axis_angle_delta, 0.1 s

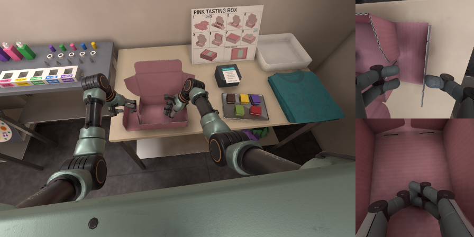R 565 -9 18, 5 54 -84, 100 -6 2, 0, tips 0 -4 143, 12 -2 144, -12 -3 138. L 570 188 65, 8 -22 -97, 7 97 -22, 37, tips 0 23 124, 12 -30 131, -12 -30 130. Base. Camera 112 -7 748, 49 -6 -87, -13 -99 0

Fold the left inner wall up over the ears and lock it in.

right position: -0.8 -0.4 -2.1; rotation: -0.35 0.93 0.08 1.2; gripper: 0.0; thumb: 0.0 2.2 -1.3; index: 0.0 -1.6 -0.9; middle: 0.0 -0.9 -0.2
left position: 0.1 -0.5 -2.2; rotation: -0.99 0.14 0.00 3.5; gripper: 4.0; thumb: 0.0 0.4 0.5; index: 0.0 0.0 0.0; middle: 0.0 0.0 0.0
base: 0.0 0.0 0.0
